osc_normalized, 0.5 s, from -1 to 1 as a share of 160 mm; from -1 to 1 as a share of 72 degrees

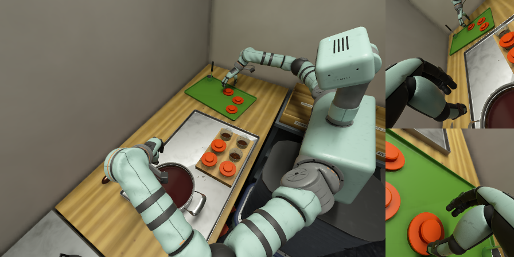R 583 -376 61, 0 0 -100, 61 80 0, 56, tips 13 5 105, 18 73 105, 3 74 105. L 520 357 264, 10 -14 -98, -37 91 -17, 27, tips 12 -19 105, 17 -58 105, 4 -59 105. Base. Camera 246 563 772, 36 -54 -76, -84 -54 -2

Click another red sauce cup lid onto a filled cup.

[0.000, 0.001, -0.088, 0.000, 0.000, 0.000, -0.40, 0.000, 0.000, 0.000, 0.000, 0.000, 0.000, 0.000, 0.000, 0.000, 0.000, 0.000, 0.000, 0.000, 0.000, 0.000, 0.35, 0.000, 0.000, 0.000, 0.000, 0.000, 0.000, 0.000, 0.000, 0.000, 0.000, 0.000, 0.000]
